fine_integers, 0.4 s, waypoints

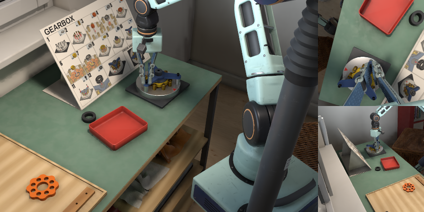R 562 -42 90, 0 -1 -100, 56 83 -1, 8. Base. Camera -346 660 903, 59 -50 -63, -62 -78 4
56246,-4210,8989,9139,30053,-96,843,0,0,0

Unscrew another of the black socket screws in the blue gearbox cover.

56239,-4221,8981,9102,30065,-85,2343,-12,10,-1
